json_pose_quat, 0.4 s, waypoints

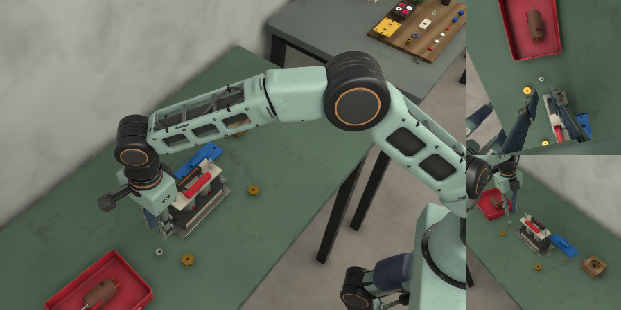R 630 114 974, -1 -1 -100, 93 -36 0, 29. Base. Camera 333 531 1841, 19 -59 -79, -95 -31 1
{"arm": {"position": [0.630, 0.114, 0.974], "rotation": [0.001, 0.825, 0.565, -0.004], "gripper": 0.029}, "base": [0.000, 0.000, 0.000]}

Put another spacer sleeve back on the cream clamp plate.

{"arm": {"position": [0.634, 0.128, 0.901], "rotation": [0.001, 0.825, 0.566, -0.001]}}
